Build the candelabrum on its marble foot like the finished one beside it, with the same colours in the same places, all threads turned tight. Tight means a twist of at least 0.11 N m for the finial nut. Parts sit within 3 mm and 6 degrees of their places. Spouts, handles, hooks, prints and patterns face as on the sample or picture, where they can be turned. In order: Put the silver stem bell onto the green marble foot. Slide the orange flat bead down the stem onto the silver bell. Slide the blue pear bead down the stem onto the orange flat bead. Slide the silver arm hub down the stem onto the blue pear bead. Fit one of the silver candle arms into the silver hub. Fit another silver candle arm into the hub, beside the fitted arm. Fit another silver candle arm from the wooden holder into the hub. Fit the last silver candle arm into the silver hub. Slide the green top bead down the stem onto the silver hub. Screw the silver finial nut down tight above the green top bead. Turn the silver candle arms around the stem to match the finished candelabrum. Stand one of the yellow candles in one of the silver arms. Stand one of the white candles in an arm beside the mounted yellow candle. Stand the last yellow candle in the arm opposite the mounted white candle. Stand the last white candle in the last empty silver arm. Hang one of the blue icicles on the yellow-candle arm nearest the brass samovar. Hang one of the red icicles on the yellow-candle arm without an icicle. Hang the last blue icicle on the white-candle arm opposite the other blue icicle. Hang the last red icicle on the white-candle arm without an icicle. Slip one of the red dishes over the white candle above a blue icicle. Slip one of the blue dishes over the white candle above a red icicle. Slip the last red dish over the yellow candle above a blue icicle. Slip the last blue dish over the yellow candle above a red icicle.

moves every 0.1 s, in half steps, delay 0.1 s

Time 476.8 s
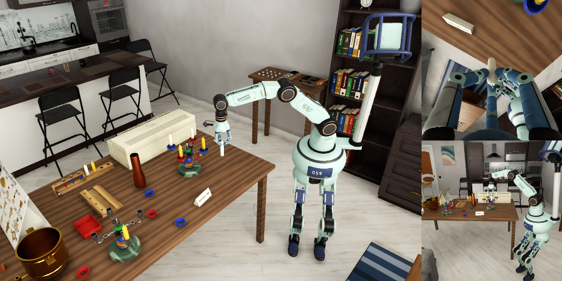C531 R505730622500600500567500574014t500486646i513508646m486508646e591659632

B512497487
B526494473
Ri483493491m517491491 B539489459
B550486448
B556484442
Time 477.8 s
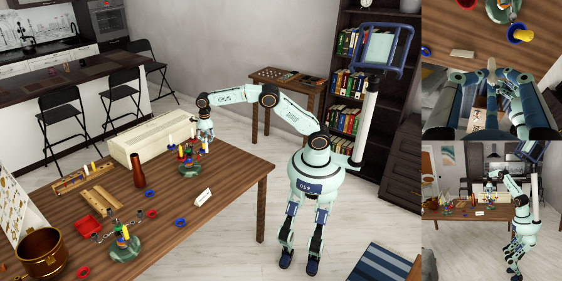C531 R481731633500600500586500551014t500486646i513508646m486508646e568659617

B513497485
hold
hold
hold
hold
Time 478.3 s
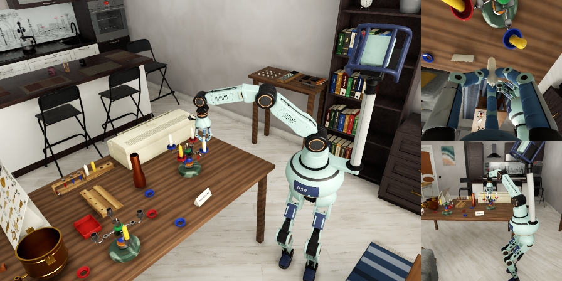C531 R479730636500600500588501547014t500486646i513508646m486508646e563659616

hold
hold
hold
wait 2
B503499501
Rt499509496m517491490 B510496505
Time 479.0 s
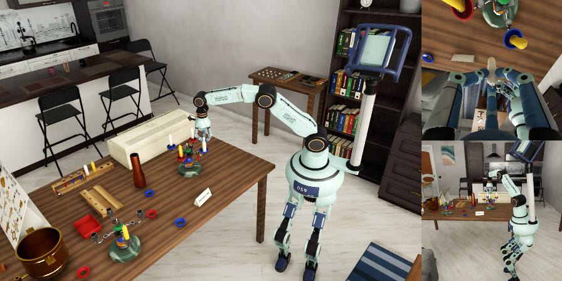C531 R479730635500600500588500547014t500486646i513508646m486508646e563659616

B519492510
B529489514
B538486518
B545483521
B551480525
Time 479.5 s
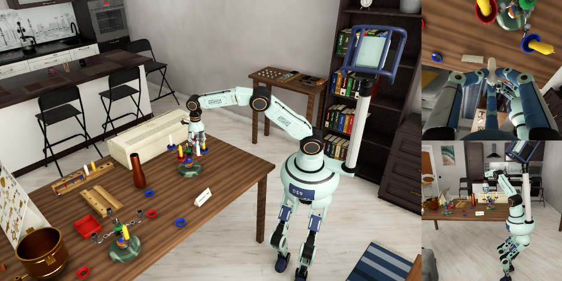C531 R468730622500600499586501551014t500486646i513508646m486508646e552659605

B556479527
B560478529
B563477530
B564476531
B563476530
